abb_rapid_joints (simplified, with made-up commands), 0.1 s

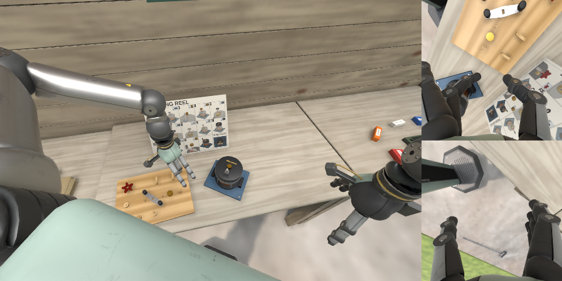R joints -40 129 52 144 -69 20 -169, 349 -235 1183, 0 1 -100, 97 -26 -1, 126, tips 0 -75 145, 23 74 147, 0 74 147, -23 74 147. L joints 105 59 -125 125 -66 -5 37, 398 290 1017, -1 -2 -100, 43 90 -2, 40, tips 0 30 145, 23 -102 129, 0 -28 147, -23 -101 131. Torso joints 892. Base. Head 20 51. Camera 126 26 1612, 59 22 -78, 34 -94 0
T_ROB_R: MoveAbsJ [-40.5,128.6,52.4,143.7,-68.5,20.1,-168.6], v10, fine, tool0;
T_ROB_R: g_MoveTo 126.1;
T_ROB_R: Set_thumb [0.0,-75.3,145.1];
T_ROB_R: Set_index [23.0,73.6,146.7];
T_ROB_R: Set_middle [0.0,73.6,146.7];
T_ROB_R: Set_ring [-23.0,73.6,146.7];
T_ROB_L: MoveAbsJ [104.9,58.9,-125.5,125.2,-66.3,-5.3,37.2], v10, fine, tool0;
T_ROB_L: g_MoveTo 39.9;
T_ROB_L: Set_thumb [0.0,30.0,144.9];
T_ROB_L: Set_index [23.0,-102.4,129.2];
T_ROB_L: Set_middle [0.0,-27.6,146.6];
T_ROB_L: Set_ring [-23.0,-101.0,130.7];
Set_torso [891.6];
Set_base [0.0,0.0,0.0];
Set_head [20.1,51.0];

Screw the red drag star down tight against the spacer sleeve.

T_ROB_R: MoveAbsJ [-40.4,128.6,52.4,143.6,-68.6,20.2,-168.7], v10, fine, tool0;
T_ROB_L: MoveAbsJ [102.4,69.8,-125.3,125.6,-67.7,-8.6,17.6], v500, fine, tool0;
T_ROB_L: g_MoveTo 40.4;
T_ROB_L: Set_thumb [0.0,30.7,144.8];
T_ROB_L: Set_index [23.0,-102.3,129.4];
T_ROB_L: Set_middle [0.0,-27.0,146.5];
T_ROB_L: Set_ring [-23.0,-102.8,129.4];
Set_base [-0.1,-0.2,0.0];
Set_head [20.0,51.0];
